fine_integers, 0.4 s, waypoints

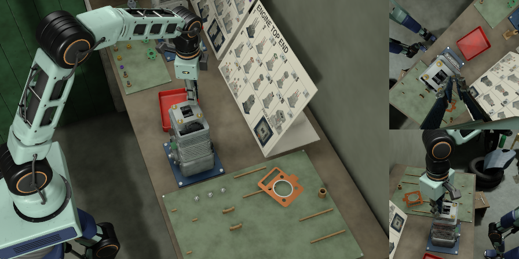R 500 172 252, 0 0 -100, 47 88 0, 12. Base. Camera 258 -830 1469, 14 58 -80, 95 -31 -7
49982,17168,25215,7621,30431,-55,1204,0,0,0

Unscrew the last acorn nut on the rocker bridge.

49975,17251,25411,-1898,31298,-65,2704,-1,-1,-1
